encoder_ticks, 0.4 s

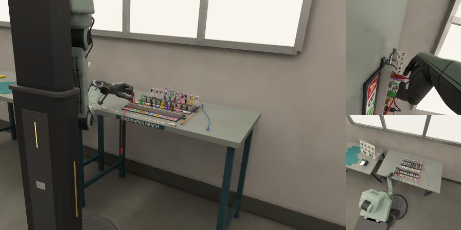R joints -22 1 112 -64 -62 -11, 623 -11 936, 34 -86 -37, 94 29 19, 11, tips 22 35 129, 23 78 131, 8 52 89, -13 48 79. Torso joints 608. Base. Camera -963 -837 1400, 90 31 -31, 34 -94 7
1793,2063,3318,1325,1337,1926,11,22,35,129,23,78,131,8,52,89,-13,48,79,608,0,0,2048

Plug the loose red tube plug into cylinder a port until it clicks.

1749,2076,3343,1314,1285,1908,12,22,34,129,23,78,131,8,52,89,-13,48,79,608,0,0,2048
